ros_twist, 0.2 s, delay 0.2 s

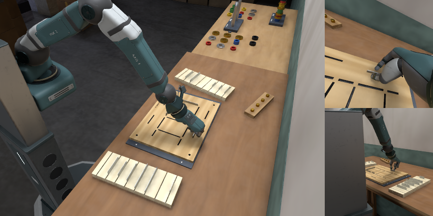R 316 -572 35, 31 7 -95, -6 -99 -9, 6, tips 16 29 124, 17 58 126, 6 44 65. Base. Camera -308 -861 769, 60 44 -66, 59 -81 0

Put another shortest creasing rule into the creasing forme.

twist: {linear: {x: 0.000, y: 0.000, z: 0.000}, angular: {x: 0.00, y: 0.00, z: 0.00}}
gripper: {position: 0.005}
thumb: {thumb_x: 0.000, thumb_y: 0.000, thumb_z: 0.000}
index: {index_x: 0.000, index_y: 0.000, index_z: 0.000}
middle: {middle_x: 0.000, middle_y: -0.001, middle_z: 0.010}
cmd_vel: {linear: {x: 0.000, y: 0.000}, angular: {z: 0.00}}
